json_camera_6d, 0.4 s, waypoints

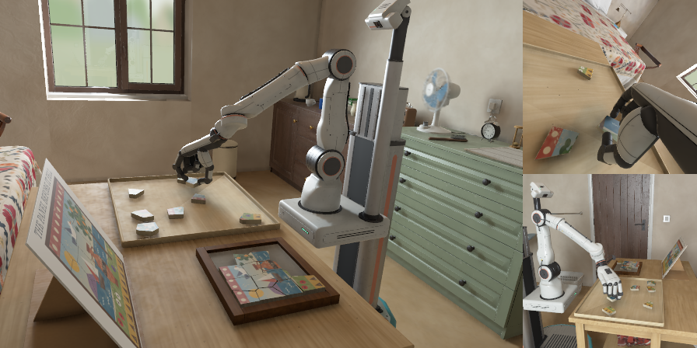R -248 33 1502, -9 95 31, -93 -19 31, 21, tips 24 37 155, 24 96 157, 9 62 94, -14 57 84, -30 57 76. Base. Camera 529, 7 -95 -30
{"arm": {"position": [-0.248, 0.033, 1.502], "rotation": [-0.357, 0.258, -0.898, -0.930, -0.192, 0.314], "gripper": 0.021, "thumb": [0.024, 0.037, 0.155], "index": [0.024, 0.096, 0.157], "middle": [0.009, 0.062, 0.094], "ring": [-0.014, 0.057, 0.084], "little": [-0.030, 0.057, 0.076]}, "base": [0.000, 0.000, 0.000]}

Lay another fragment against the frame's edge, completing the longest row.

{"arm": {"position": [-0.247, 0.027, 1.500], "rotation": [-0.350, 0.253, -0.902, -0.932, -0.190, 0.309], "gripper": 0.007, "thumb": [0.025, 0.049, 0.151], "index": [0.025, 0.087, 0.153], "middle": [0.009, 0.063, 0.089], "ring": [-0.014, 0.059, 0.081], "little": [-0.030, 0.059, 0.073]}, "base": [0.000, -0.001, 0.000]}
